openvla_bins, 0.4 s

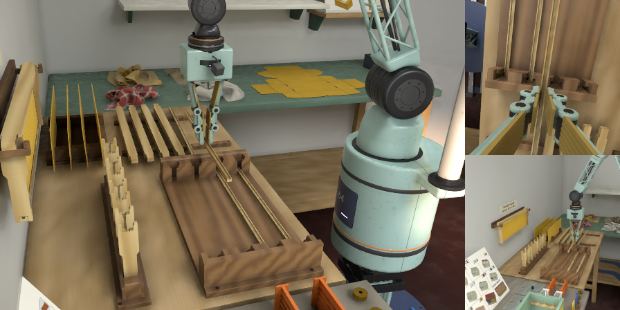R -75 -56 1262, -4 89 45, -95 11 -30, 11. Base. Camera 621, 4 -90 -42

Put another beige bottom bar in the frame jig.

142 163 59 128 128 128 0 128 128 128
